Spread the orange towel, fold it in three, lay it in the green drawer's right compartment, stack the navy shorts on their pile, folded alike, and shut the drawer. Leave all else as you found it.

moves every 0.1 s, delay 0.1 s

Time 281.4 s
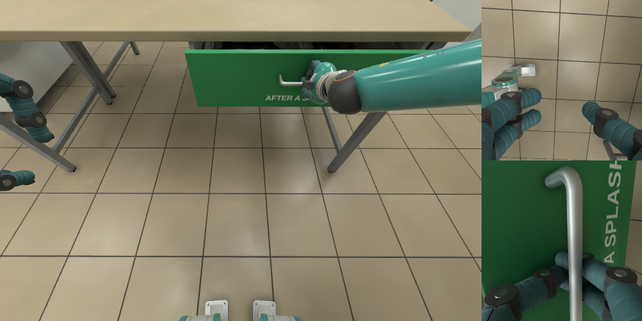C557 R547583373499547588500588453000t500500642i512502644m488503644e580507275 L437545282500600500500500600040t500529645i512472647m488472647e373456257 E500557

R503498510t500513493i500489495m500489495
Rt500506496i500494497m500494497
Rt500500499i500499500m500499500
R503499505t500507495i500493497m500493497
Rt500515491i500486493m500486493
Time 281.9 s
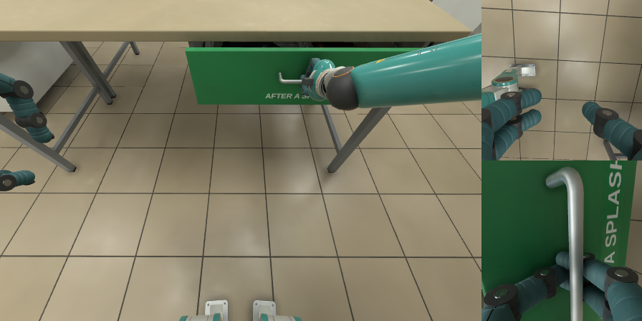C557 R547583375499547588500588453000t500499642i512503644m488504645e578507276 L437545282500600500500500600040t500529645i512472647m488472647e373456257 E500557

R503499507
R503499509
R503498512
R502498514
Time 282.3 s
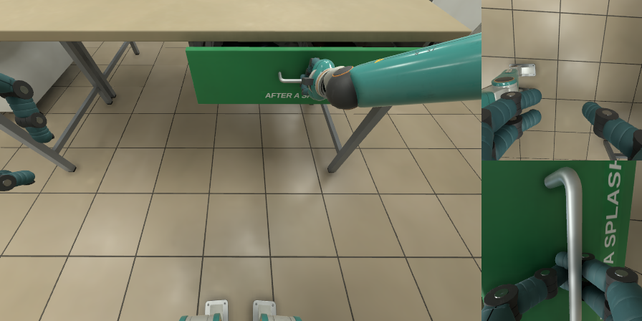C557 R547583376499547588500588453000t500500641i512502644m488503644e577508276 L437545282500600500500500600040t500529645i512472647m488472647e373456257 E500557

R502498517
R502498519
R502498520
R501495520501501500500i500487494
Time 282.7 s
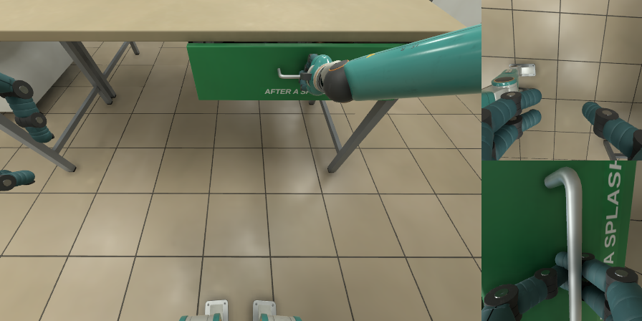C557 R547583382499547588500588453000t500501641i512502644m488503644e571508277 L437545282500600500500500600040t500529645i512472647m488472647e373456257 E500557

R499489522503500501500t500508495i500491497m500492496
R502495513501500500500t500502499i500496499m500496499e447503497
R503497507498501499500t500496501i500502502m500502502e458499497
R504499505t500502499i500496500m500497500e482495500
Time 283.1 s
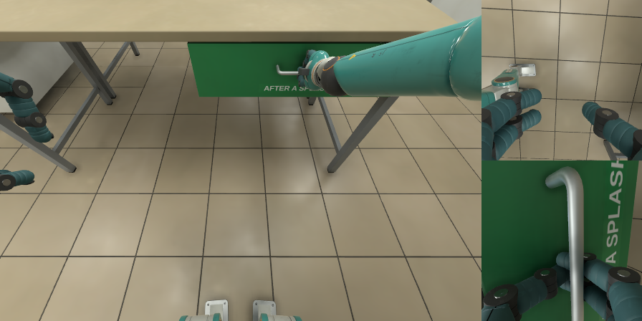C557 R547583387500548588500588452000t500500641i512503643m488503643e550510276 L437545282500600501500499600040t500529645i512472647m488472647e373456258 E500557

Rt500511494i500489496m500490496
Rt500514492i500487495m500488495
Rt500514492
Rt500493505i500507505m500506505
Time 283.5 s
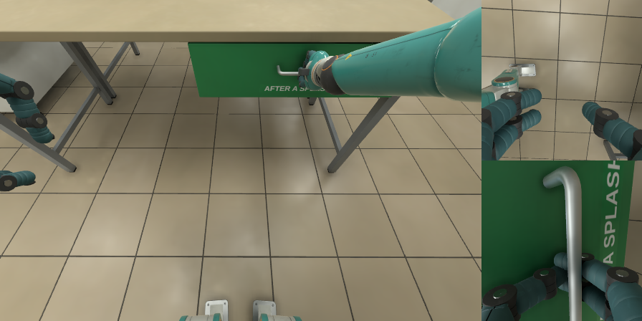C557 R547584386500548588500588452000t500500641i512501642m488501642e549510276 L437545282500600500500500600040t500529645i512472647m488472647e373456258 E500557

Rt500495505i500504505m500504505
Rm500503504
Rt500495503i500503502m500503502
R503497507t500504498i500495498m500495498
R503496507t500512493i500488495m500488494
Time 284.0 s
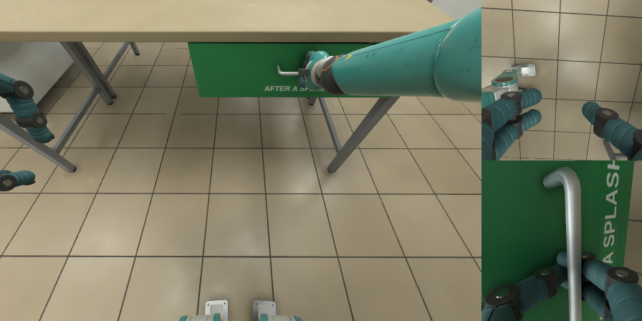C557 R547583386500548588500588452000t500500642i512504645m488504645e549510276 L437545282500600500500500600040t500529645i512472647m488472647e373456258 E500557

Rt500516490i500485493m500485493e503502499
Rt500515491
hold
hold
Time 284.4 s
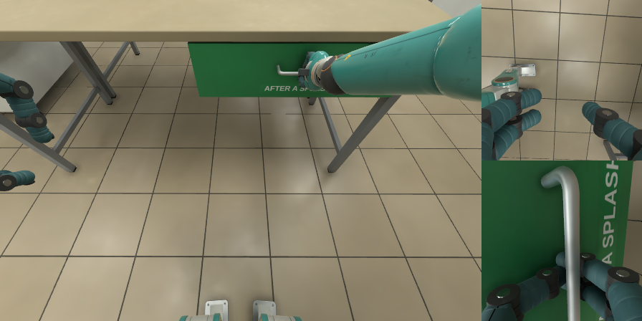C557 R547584386500549587500587451000t500502641i512503643m488503643e549511275 L437545282500600500500500600040t500529645i512472647m488472647e373456258 E500557

R502493507e505500501
R502493507502500499500e506500501
Re506499502
Ri500487494
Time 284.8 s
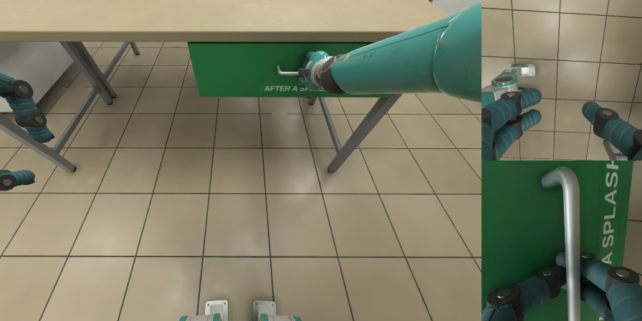C557 R547584385500549587500587451000t500502641i512503643m488503644e549513274 L437545282500600500500500600040t500529645i512472647m488472647e373456258 E500557

R502493507502500500500t500508495i500491497m500490497
Rt500503498i500495499m500494499e506497503
R501494508t500498499i500500501m500499500
R501494506t500482503i500514503m500514503e524472523
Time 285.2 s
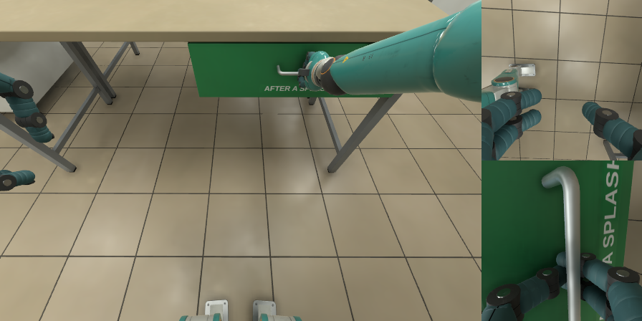C557 R547584385500549587500587451000t500501641i512504644m488504644e550513274 L437545282500600500500500600040t500529645i512472647m488472647e373456258 E500557

R501494503t500468504i500526504m500525504
R502493501i500524504m500523504
R501497500t500468506i500521501m500520501
R501492502t500465505i500511500
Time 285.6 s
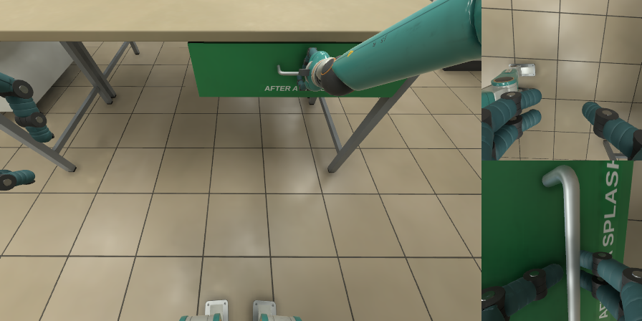C557 R547585383500549587500587451020t500488640i512525647m488525648e559503281 L437545282500600500500500600040t500529645i512472647m488472647e373456257 E500557

R502492503t500464505m500506499e507495502
R502494503t500465504e508498501
R503494504t500467504i500500499e506498501
R503493505t500468504e504497501
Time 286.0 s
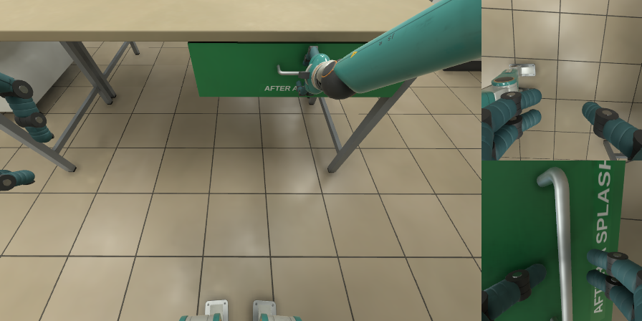C557 R547584382500549587500587451041t500475641i512533647m488533647e562502282 L437545282500600500500500600040t500529645i512472647m488472647e373456257 E500557

R503493505t500470503i500499500e504498501
R503493505t500471502m500499500e504498501
R503493505e503497501
R502494505e502497501
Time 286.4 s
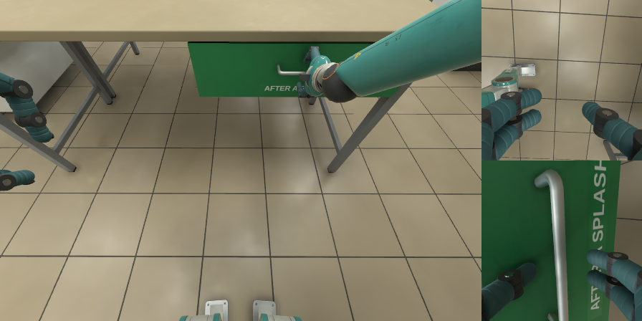C557 R546584380500548588500588452050t500466644i512533647m488533647e565501282 L437545282500600500500500600040t500529645i512472647m488472647e373456257 E500557

R502494505t500479501
R502495505t500482501
R502494506t500485501
Rt500488501
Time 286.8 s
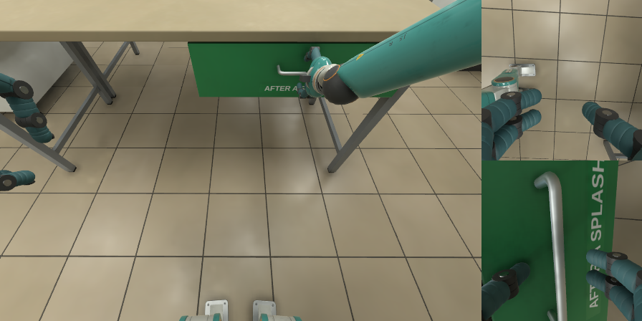C557 R547584379500548588500588452056t500459646i512532647m488532647e566500282 L437545282500600500500500600040t500529645i512472647m488472647e373456257 E500557

Rt500490501
Rt500492501
R502496506t500493501
Rt500494501
Rt500495501
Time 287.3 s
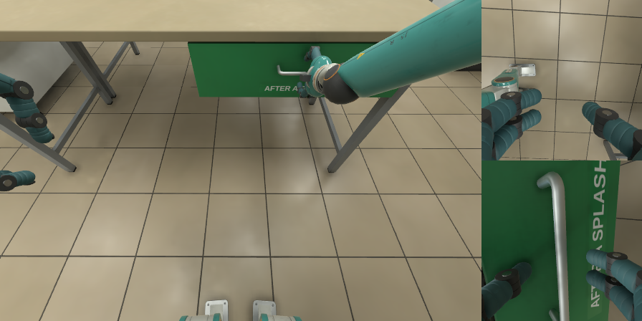C557 R547583379500547588500588453054t500461646i512532647m488532647e567500283 L437545282500600500500500600040t500529645i512472647m488472647e373456257 E500557

Rt500496501
R502496503t500497500
R502494499t500498500
R501492493t500498500
R500490486t500501500
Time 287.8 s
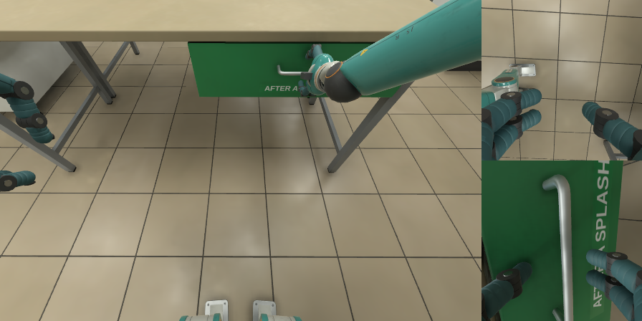C557 R547582378500547588500588453055t500461647i512532647m488532647e568498283 L437546282500600500500500600040t500529645i512472647m488472647e373456257 E500557

R500488479t500505499
R500486475t500506499
R500485473499500500500
R501485471498500500500
